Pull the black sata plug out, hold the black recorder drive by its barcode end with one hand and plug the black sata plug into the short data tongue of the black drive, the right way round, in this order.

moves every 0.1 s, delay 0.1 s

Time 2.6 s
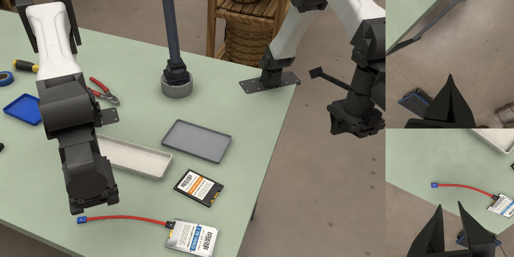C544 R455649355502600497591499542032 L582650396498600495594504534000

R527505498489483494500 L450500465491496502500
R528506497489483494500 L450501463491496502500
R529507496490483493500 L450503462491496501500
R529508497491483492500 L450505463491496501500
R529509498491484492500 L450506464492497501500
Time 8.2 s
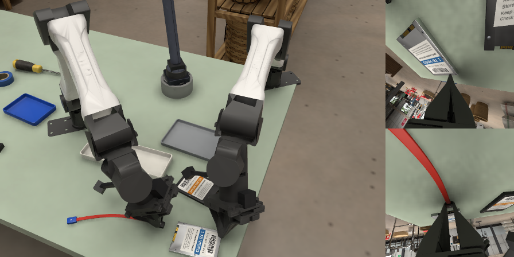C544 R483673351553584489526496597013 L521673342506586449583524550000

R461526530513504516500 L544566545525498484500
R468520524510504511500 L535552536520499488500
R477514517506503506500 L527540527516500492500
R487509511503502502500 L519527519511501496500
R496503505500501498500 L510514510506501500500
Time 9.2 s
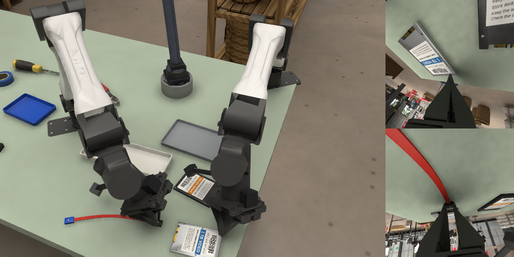C544 R482672352561579490518499598014 L520671345503587451584525548000

R484495503500480499500 L484473534500499491500
R481497505500480500500 L482480538501499491500
R480498506500480500500 L484490541502498491500
R480499506500480499500 L486496542503497491500
R483499504500480499500 L488500542503497490500
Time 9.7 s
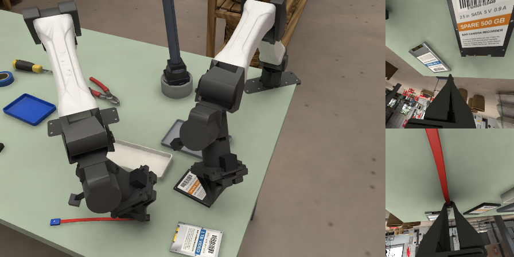C544 R474670354561579509486499599013 L513662361516586452586512550000

R486499504500480499500 L488503539503497489500
R492499503500483499500 L491505529503497490500
R496499502501488499500 L496505517502497492500
R499500500500493500500 L498504507
R500500499500497500500
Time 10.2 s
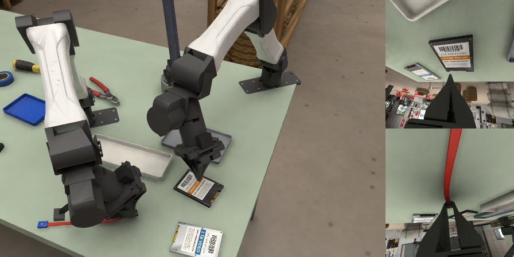C544 R469670356557578525460499592013 L509664374530585456584498554000

L500502500501500499500
L501502500
hold
hold
L502506500501500499500
L504510499502499499500
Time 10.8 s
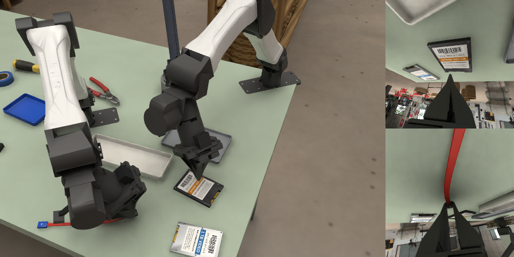C544 R469669356556578526459499591013 L509665374531585457584497555000

L504515500
L504518500501499499500
L503517500
L503516501502500499500
L504524509506500498500
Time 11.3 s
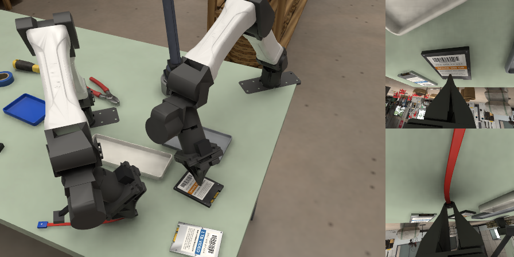C544 R469669356556578526459499591013 L510670374532585458583495555000

L508533516511500497500
L522531516512499495500
L536531517512499492500
L545531518513498491500
L549531521
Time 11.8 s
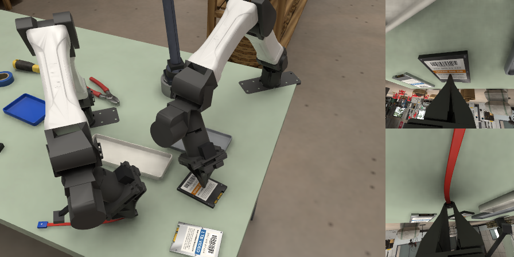C544 R469669356556578526459499591013 L515671374534585459583494555000

L549531523514499493500
L548530525
L542530526
L534528526514500494500
L518522521511500497500
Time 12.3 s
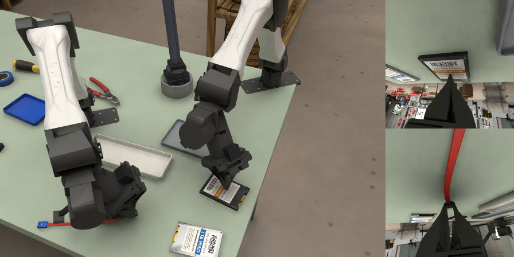C544 R469669356556578526459499591013 L527672372534584458583494556000

L505514515508501500500
L502507509505501501500
L503499505502500500500
L501491505501498500500
L499484506501495499500
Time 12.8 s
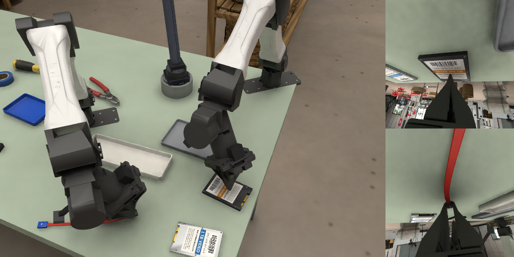C544 R469669356556578526459499591013 L527671373533585459583495556000

L494479506499490498500
L487478505496486498540
L481485508496484497540
L481494511497484496540
L484503511498484495540
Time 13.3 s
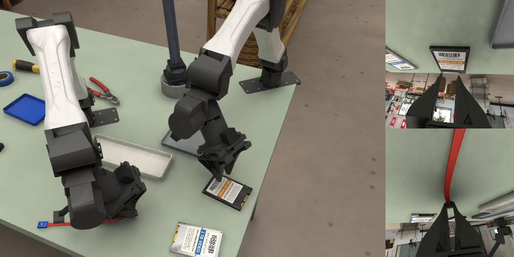C544 R469669356556578526459499591013 L521663377545582464569495572047

L488507510498484496529
L492507507498486497500
L495505504499490497500
L498503501499495498500
hold
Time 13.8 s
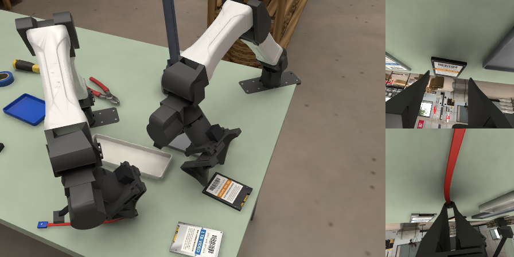C544 R469669356556578526459499591013 L518666380555579472554493584075

hold
hold
L498503497500499500500
L497505494
L495508493499499500500
L497512494499499500500
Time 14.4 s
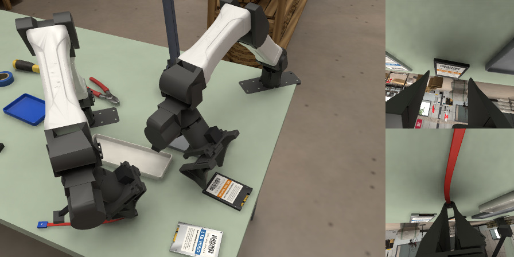C544 R469669356556578526459499591013 L517667378555578472553493585075

L499514495499499500500
L499514496
L500512497499499500500
L501511499
L502510499
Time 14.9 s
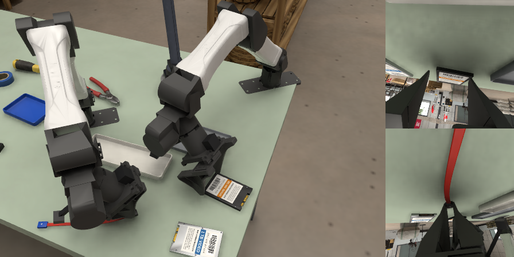C544 R469669356556578526459499591013 L516670377555578471552495585075

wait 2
L503505501
L505500502501499500500
L506501502
L505502503
L503506503
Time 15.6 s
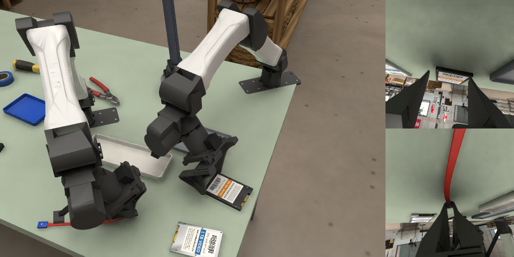C544 R469669356556578526459499591013 L517670377555579471552495585075

L503510503
L504510502
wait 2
L504505503
L504501504502500500500
L505502505502501499500
L505504505
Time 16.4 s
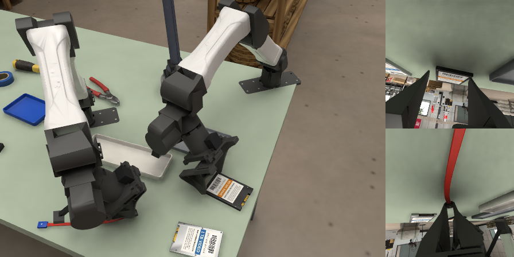C544 R469669356556578526459499591013 L517670377554579470553495585075

L503508503
L502512501
L503512501
L501512502
hold
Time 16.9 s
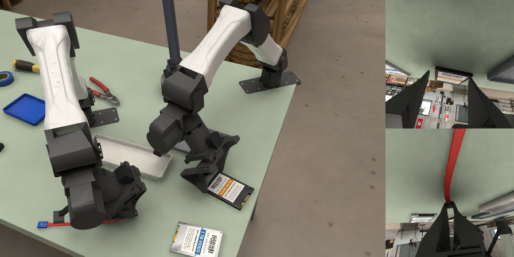C544 R469669356556578526459499591013 L518671378555578470554495584075

hold
L502506502502501500500
L503501504502502501500
hold
L502503503501501501500
L501508502
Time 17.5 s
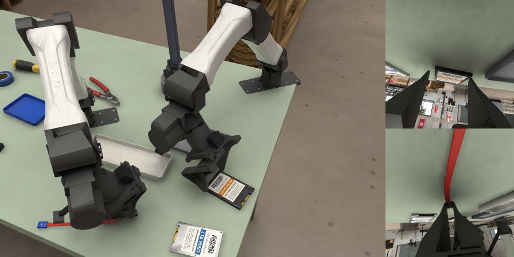C544 R469669356556578526459499591013 L519670379554578469556495583075

L501514502
L502515501
hold
hold
L503507502501500501500
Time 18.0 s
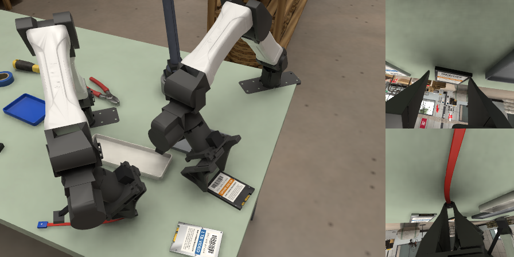C544 R469669356556578526459499591013 L519671379554578468557495582075

L503502503502501501500
L503502503
L503503502
L502510501501500500500
L502516501
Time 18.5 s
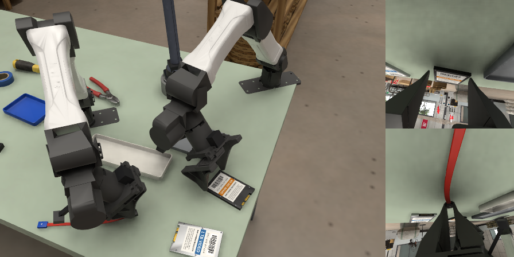C544 R469669356556578526459499591013 L519671379553578468558494581075

L502516501
L503516501
hold
hold
L501507500501499501500
